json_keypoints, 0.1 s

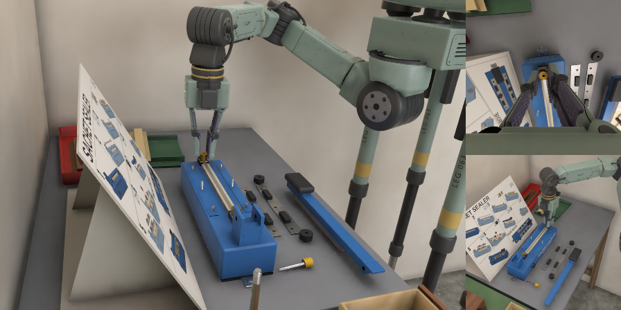R 624 -117 858, 0 0 -100, -95 32 0, 15. Base. Camera 986 619 1201, -47 -79 -40, -87 48 7
{"arm": {"points": [623.3, -116.9, 977.9, 640.1, -123.0, 858.0, 607.1, -111.9, 857.8]}, "base": [0.0, 0.0, 0.000]}

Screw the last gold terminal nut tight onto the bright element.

{"arm": {"points": [623.9, -116.6, 980.8, 647.8, -113.2, 860.7, 599.4, -121.9, 860.9]}}
